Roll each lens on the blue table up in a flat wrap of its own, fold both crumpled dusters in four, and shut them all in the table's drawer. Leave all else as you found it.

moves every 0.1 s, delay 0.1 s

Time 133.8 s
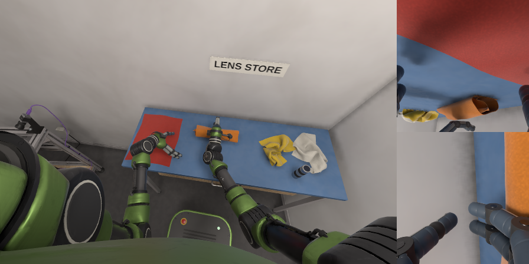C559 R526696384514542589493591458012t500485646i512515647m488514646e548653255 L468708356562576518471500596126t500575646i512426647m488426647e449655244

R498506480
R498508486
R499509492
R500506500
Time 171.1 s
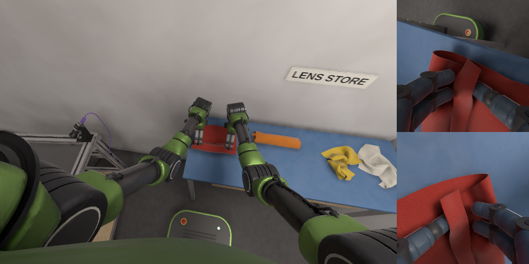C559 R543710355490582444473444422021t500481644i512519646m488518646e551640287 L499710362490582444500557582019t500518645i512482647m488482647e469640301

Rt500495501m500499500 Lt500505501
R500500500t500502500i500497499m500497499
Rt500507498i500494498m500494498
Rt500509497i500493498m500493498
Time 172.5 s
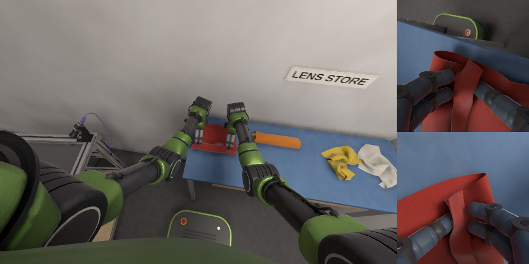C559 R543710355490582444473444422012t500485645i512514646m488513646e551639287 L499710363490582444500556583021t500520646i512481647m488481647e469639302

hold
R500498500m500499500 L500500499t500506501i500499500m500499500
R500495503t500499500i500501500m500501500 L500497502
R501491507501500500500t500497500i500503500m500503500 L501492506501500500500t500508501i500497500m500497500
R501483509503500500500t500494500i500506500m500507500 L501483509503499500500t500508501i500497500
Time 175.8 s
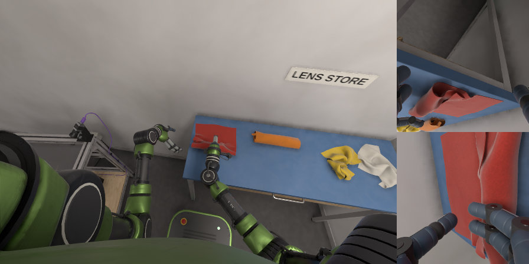C559 R522697353514560579490580441011t500485645i512514646m488514646e560655231 L468704361555582513472503596119t500569645i512432647m488432647e448655251

R496503496516499498500i500501501 L497507495504497494500
R498502497t500496502
L500502498
hold
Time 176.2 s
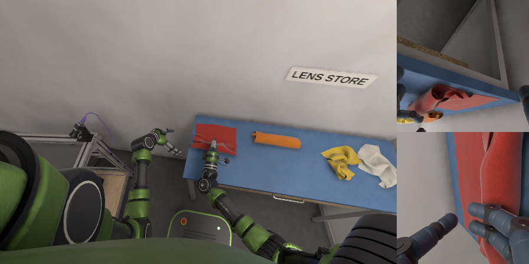C559 R520698352515544589493590457011t500485645i512514646m488514646e559655233 L468707360561577519469500595126t500575645i512426646m488426647e448655247

hold
hold
L500499499
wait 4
R501500499
hold
hold
hold
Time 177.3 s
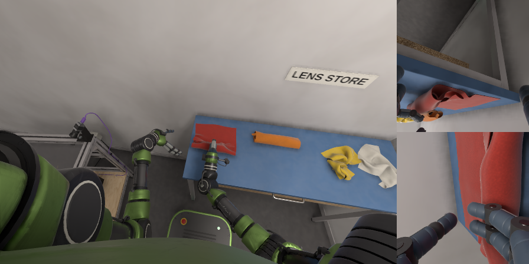C559 R520699352515542589493591458012t500485645i512514646m488514646e559655233 L468707360561577520469500595126t500575645i512426647m488426647e448655247

R500502500
R500504501
R500506502
R501505502
R501503504
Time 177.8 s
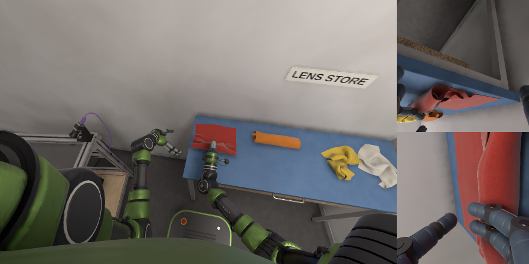C559 R520700353515542589493591458012t500485645i512514646m488514646e558655234 L468707360561577520469500595126t500575645i512426647m488426647e448655247

R502500508
R503498511i500501501
R503497513i500502501
R503497514m500501501
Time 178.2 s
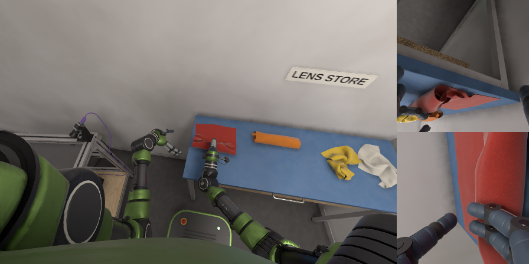C559 R521700356515542589493591458012t500485645i512514647m488514646e557655235 L468707360561577520469500595126t500575645i512426647m488426647e448655247

R503496514
R503497514
R503497514
R503497514
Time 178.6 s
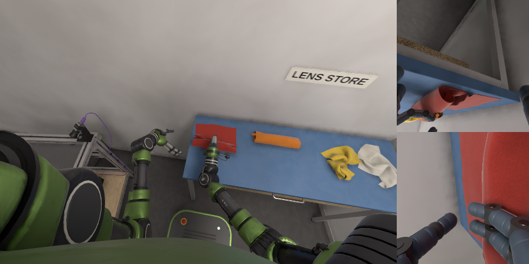C559 R522699360515542589493591458012t500485645i512514647m488514647e556655237 L468707360561577520469500595126t500575645i512426647m488426647e448655247

R502497514i500502500m500501500
R503498514
R503499514
R503499514
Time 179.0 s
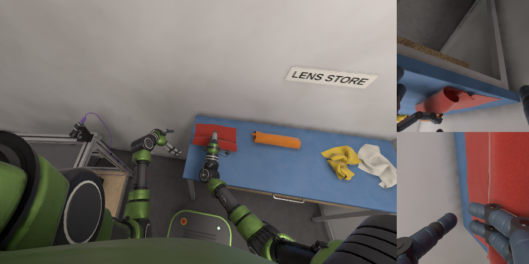C559 R522698365515542589493591458011t500485645i512513646m488513646e554655240 L468707360561577520469500595126t500575645i512426647m488426647e448655247

R503500514i500503501m500502500
R503500514
R503500514
R502500510m500503501
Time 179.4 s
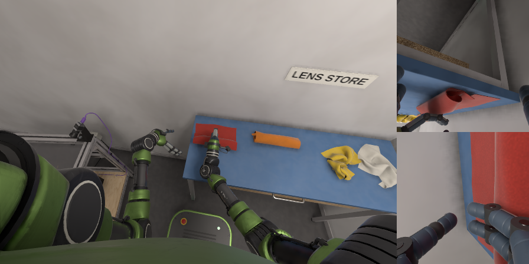C559 R523698369515542589493591458011t500485645i512513646m488513646e552655243 L468707360561577520469500595126t500575645i512426647m488426647e448655247

Ri500504501
hold
Rm500503501
R500501499i500503501m500503501
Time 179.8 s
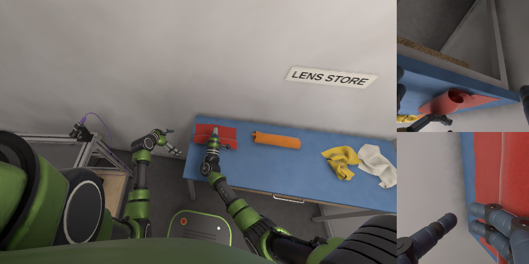C559 R524698371515543589493590458012t500485645i512514647m488514647e551655245 L468707360561577520469500595126t500575645i512426647m488426647e448655247

hold
Rm500503501
Ri500503501
R501501503
R502501508
R503501513
R503501516
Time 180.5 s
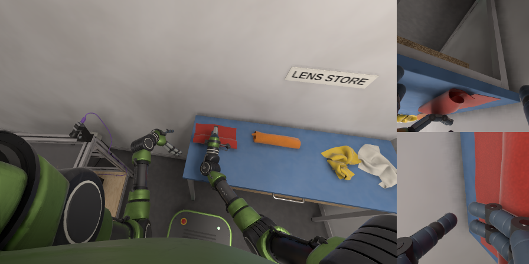C559 R524698373515543589493590458012t500485645i512515647m488514647e551654247 L468707360561577520469500595126t500575645i512426647m488426647e448655247

R503501516
R503501516
R503501516
R503501516
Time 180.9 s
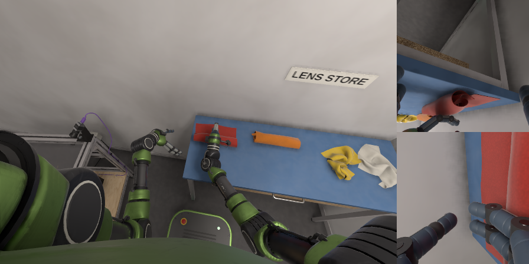C559 R525698378515543589493590458013t500485645i512515647m488514647e549654250 L468707360561577520469500595126t500575645i512426647m488426647e448655247

R503501516i500502500
R503501515i500501500
R503502511
hold
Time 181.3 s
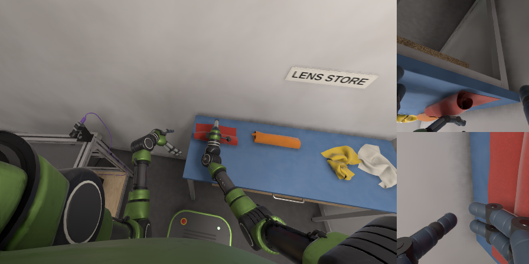C559 R525698383515543589493590458013t500485645i512515647m488515647e548653255 L468707360561577520469500595126t500575645i512426647m488426647e448655247

Ri500501500m500502499
hold
hold
R500498497
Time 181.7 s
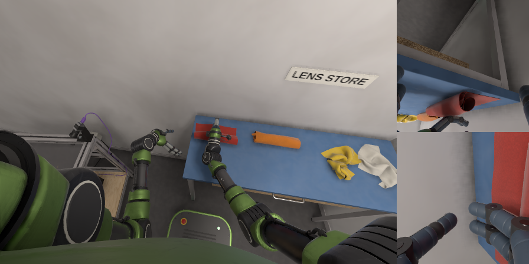C559 R526698385515543589492590458012t500485645i512515647m488514646e547653256 L468707360561577520469500595126t500575645i512426647m488426647e448655247

R500494495i500499500m500503501
R499493489i500499500
R497493483m500502501
R496495478m500499500
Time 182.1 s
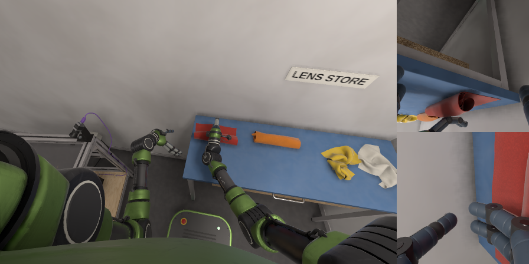C559 R526697383515543589493590458013t500485645i512515647m488516646e548653254 L468707360561577520469500595126t500575645i512426647m488426647e448655247

R496496475
R496498473m500498500
R496499474
R496504476
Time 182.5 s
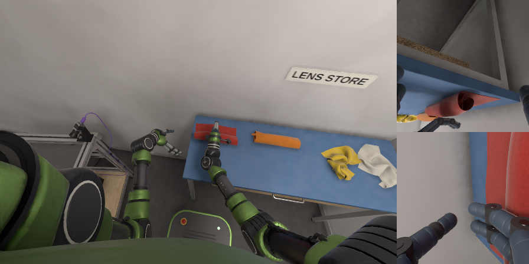C559 R524696377515543589493591458013t500485645i512514647m488515647e550654248 L468707360561577520469500595126t500575645i512426647m488426647e448655247

R497508480
R498510485
R499510490
hold
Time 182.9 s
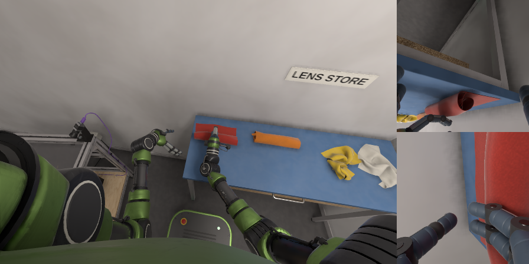C559 R523698370515542589493591458012t500485645i512514647m488514647e552655244 L468707360561577520469500595126t500575645i512426647m488426647e448655247

hold
R500501499
hold
hold
R501499504
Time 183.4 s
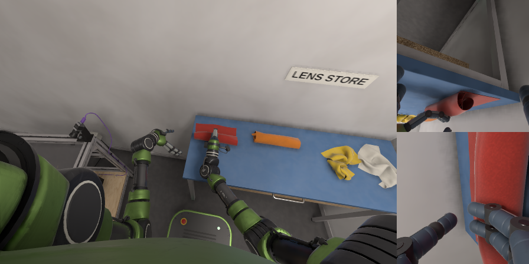C559 R523700369515542589493591458012t500485645i512514647m488514647e552655244 L468707360561577520469500595126t500575645i512426647m488426647e448655247

R502498509i500501500
R503497513
R503497515
R503497515
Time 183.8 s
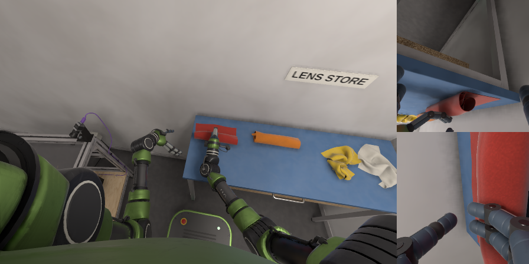C559 R523699371515542589493591458012t500485645i512513646m488514647e551655246 L468707360561577520469500595126t500575645i512426647m488426647e448655247

R503497515i500502500
R503497515
R504497515
R504498516
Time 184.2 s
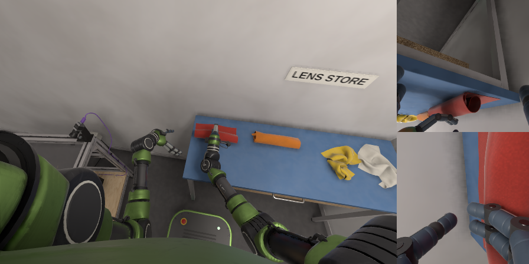C559 R524699376515542589493591458011t500485645i512513646m488514647e550654249 L468707360561577520469500595126t500575645i512426647m488426647e448655247

R503499516i500502501m500501500
R503499516
R503499515i500503501
R503499515
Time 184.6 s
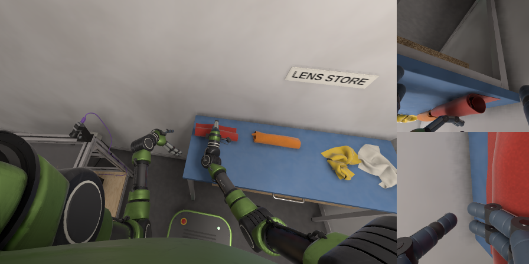C559 R525698381515542589493591458012t500485645i512514646m488514646e548653253 L468707360561577520469500595126t500575645i512426647m488426647e448655247

R503499515
R503499516
R503499516
R503499516m500501500
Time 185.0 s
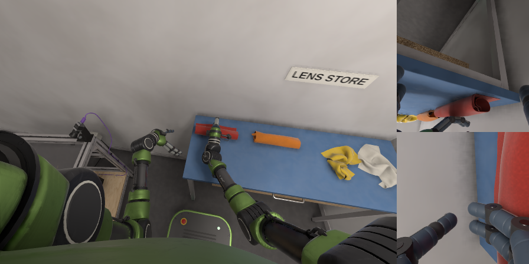C559 R526698386515542589493591458012t500485645i512514647m488514646e547652258 L468707360561577520469500595126t500575645i512426647m488426647e448655247

R503499515
R503499515
R503499515
R504499516
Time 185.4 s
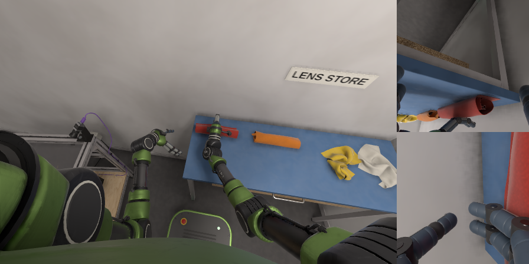C559 R527698391515542589493591458013t500485645i512515647m488514646e546651263 L468707360561577520469500595126t500575645i512426647m488426647e448655247

R504499516i500501500
R503500516
R503500514
R502500510i500500501
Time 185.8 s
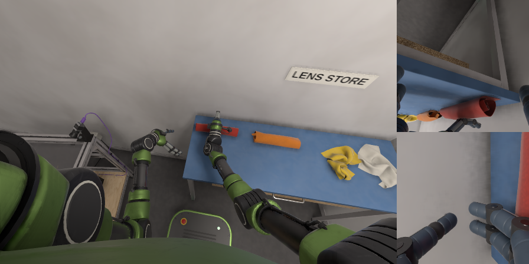C559 R528698397515543589493590458013t500485645i512515647m488514646e545649268 L468707360561577520469500595126t500575645i512426647m488426647e448655247

R502500505m500500501
hold
hold
Ri500500499
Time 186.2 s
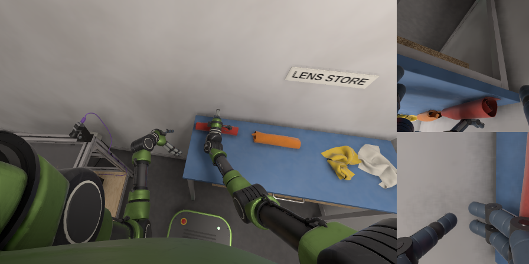C559 R528698399515543589493590458012t500485645i512515648m488514647e544647271 L468707360561577520469500595126t500575645i512426647m488426647e448655246

hold
R500498499i500500499
R500495497
R500492495m500500499
R499492488
R497493482
